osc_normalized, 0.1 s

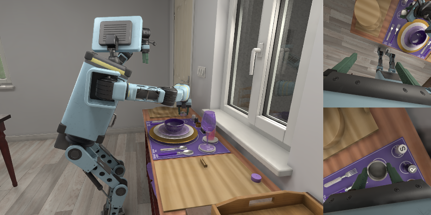R 614 86 76, 13 32 -94, 93 -37 0, 53. L 355 246 470, 0 0 -100, 0 -100 0, 110. Base. Camera 79 -1151 524, 27 92 -29, 96 -28 -1

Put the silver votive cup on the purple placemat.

[0.000, -0.001, -0.064, 0.000, 0.000, 0.000, 0.22, 0.000, 0.000, 0.000, 0.000, 0.000, 0.000, -1.00, 0.000, 0.000, 0.000]
